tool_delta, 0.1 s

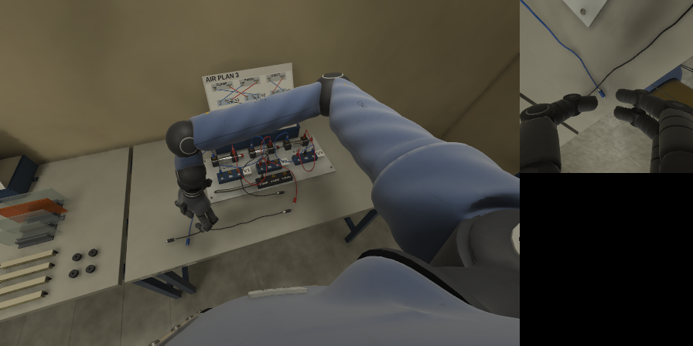R -230 716 319, -18 98 -8, 84 10 -53, 25, tips 0 -24 159, 15 23 160, -15 23 160. Base. Head -16 53. Camera 830, 0 80 59, 100 0 0

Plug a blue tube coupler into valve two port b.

R471487535491499471501t500500500i500501500m500500500 B500500500 E500500
